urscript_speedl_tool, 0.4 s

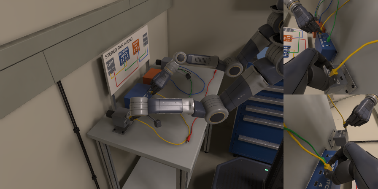R 14 648 975, -52 81 27, -46 0 -89, 3, tips 16 34 124, 16 59 126, 7 45 63, -10 43 56, -22 42 51. L -99 636 752, -53 81 26, -45 0 -89, 3, tips 16 -34 124, 16 -59 126, 7 -46 63, -10 -43 56, -22 -42 51. Base. Camera 736, -5 56 83, 100 9 0

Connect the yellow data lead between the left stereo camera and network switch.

speedl(in_tool([0.043, 0.002, 0.062, -0.01, 0.11, -0.01]), a=5) # right
rq_move(255) # right
set_thumb([-0.002, 0.003, -0.002]) # right
set_index([0.003, -0.007, -0.002]) # right
set_middle([0.000, 0.000, 0.000]) # right
set_ring([0.000, 0.000, 0.000]) # right
set_little([0.000, 0.000, 0.000]) # right
speedl(in_tool([0.040, 0.001, 0.064, 0.06, 0.07, 0.06]), a=5) # left
rq_move(255) # left
set_thumb([0.000, -0.006, -0.003]) # left
set_index([0.001, 0.006, -0.003]) # left
set_middle([0.000, 0.000, 0.000]) # left
set_ring([0.000, 0.000, 0.000]) # left
set_little([0.000, 0.000, 0.000]) # left
set_base([0.000, 0.000, 0.000])
